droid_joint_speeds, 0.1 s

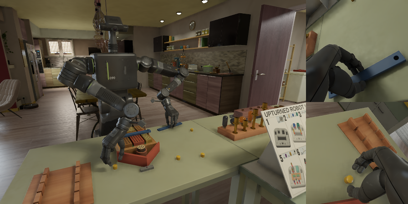R joints 88 15 -122 74 -108 86 -38, 527 -181 41, -1 -1 -100, 24 -97 0, 35, tips 15 22 124, 24 72 125, 7 72 125, -10 40 66, -21 39 60. L joints 33 74 -81 135 4 -65 90, 295 273 18, 0 0 -100, -100 -9 0, 18, tips 15 -28 125, 24 -60 126, 7 -61 125, -10 -40 61, -21 -40 55. Torso joints 358. Base. Camera 1147 -336 462, -84 47 -26, 49 87 -1

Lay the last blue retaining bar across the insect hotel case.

[0.00, 0.00, 0.00, 0.00, 0.00, 0.00, 0.00, 0.63, 0.000, 0.000, 0.000, 0.000, 0.000, 0.000, 0.000, 0.000, 0.000, 0.000, 0.000, 0.000, 0.000, 0.000, 0.000, 0.20, -0.02, 0.17, 0.25, 0.38, -0.31, -0.19, 0.97, 0.000, 0.000, 0.000, 0.000, 0.000, 0.000, 0.000, 0.000, 0.000, 0.001, -0.010, -0.018, 0.007, -0.012, -0.012, 0.000, 0.000, 0.000, 0.00]
